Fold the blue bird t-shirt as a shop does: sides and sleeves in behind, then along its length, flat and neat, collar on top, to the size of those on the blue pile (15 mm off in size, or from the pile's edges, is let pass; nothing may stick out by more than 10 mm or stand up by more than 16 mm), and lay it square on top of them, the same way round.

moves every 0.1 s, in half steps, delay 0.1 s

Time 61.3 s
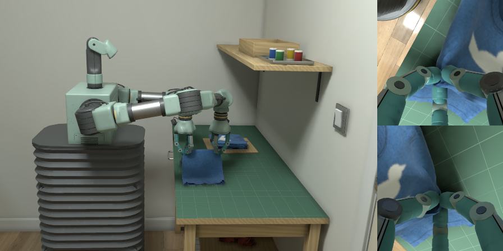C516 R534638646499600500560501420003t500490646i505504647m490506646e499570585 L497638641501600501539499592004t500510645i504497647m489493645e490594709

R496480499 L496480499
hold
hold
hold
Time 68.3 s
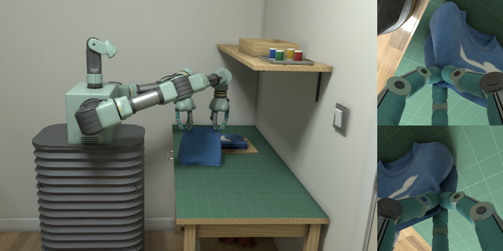C516 R534625672497600499557501418003t500490646i505504647m490506646e492567616 L497626669503600500543499590003t500510645i504497647m489493645e481585734

R500542458 L499542460
R499542460 L499544460
R499544460 L501544460
R499546460 L501544460
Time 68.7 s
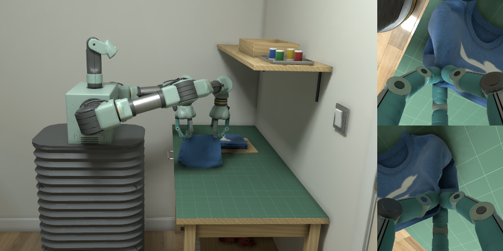C516 R535632666497600500557501418003t500490646i505504647m490506646e495569607 L497632663503600500543499590003t500510645i504497647m489493645e484591729

R499544460 L501544460e513542465
R499544460e516534460 L499544462
R499544462 L499544462
R501548462 L499546464
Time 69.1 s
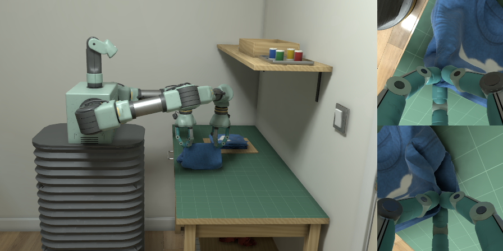C516 R535640659497600500557501418003t500490646i505504647m490506646e498574600 L498640656503600500543499590003t500510645i504497647m489493645e486597723

R501546462 L501546462
R501546462 L501546464
R499546462 L501548464
R501544464 L501546466
